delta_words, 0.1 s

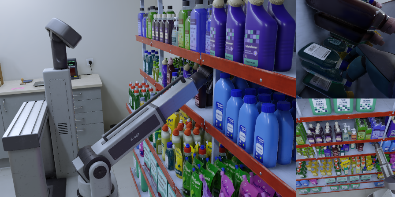R 422 363 1556, 91 36 23, -24 0 97, 27, tips 14 25 122, 20 68 123, 4 67 123, -12 61 120, -28 63 108. Base. Camera 832, -1 27 96, 100 4 0

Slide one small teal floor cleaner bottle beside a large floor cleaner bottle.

R down 2 tipaway 0 open 1t501500499i501502500m500502500r500501500l500501500 B500500500
